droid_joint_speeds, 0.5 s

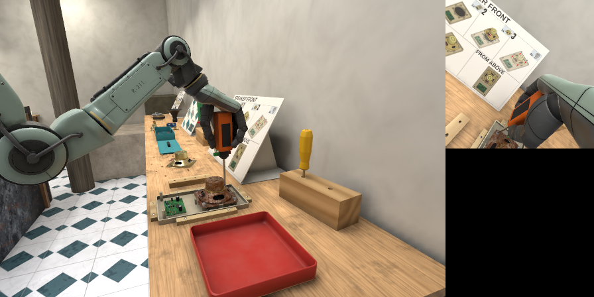R joints -40 15 111 -12 -90 16, 525 346 156, 2 1 -100, 94 34 2, 36, tips 20 27 148, 27 81 150, 4 82 150, -16 75 145. Torso joints 677. Base. Camera 514 -307 310, 1 97 -26, 100 -2 -4

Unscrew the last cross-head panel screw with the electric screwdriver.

[0.00, 0.00, 0.00, 0.00, 0.00, 0.00, 0.82, 0.000, 0.000, 0.000, 0.000, 0.000, 0.000, 0.000, 0.000, 0.000, 0.000, 0.000, 0.000, 0.000, 0.000, 0.000, 0.000]
